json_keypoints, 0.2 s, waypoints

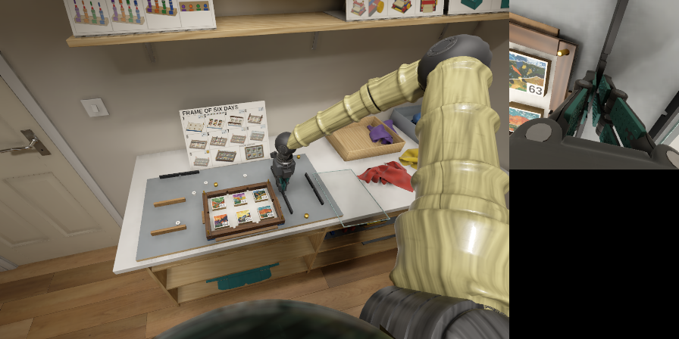R 682 -411 912, 0 0 -100, -17 -99 0, 7. Base. Head -24 44. Camera 126 -35 1651, 65 -29 -70, -41 -91 0
{"arm": {"points": [682.2, -410.7, 1031.5, 684.5, -397.0, 911.5, 679.9, -424.1, 911.5]}, "base": [0.0, 0.0, 0.000], "head": [-0.418, 0.771]}

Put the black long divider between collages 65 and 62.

{"arm": {"points": [680.7, -400.8, 1070.0, 681.2, -390.6, 950.0, 680.1, -410.6, 950.0]}, "head": [-0.416, 0.771]}
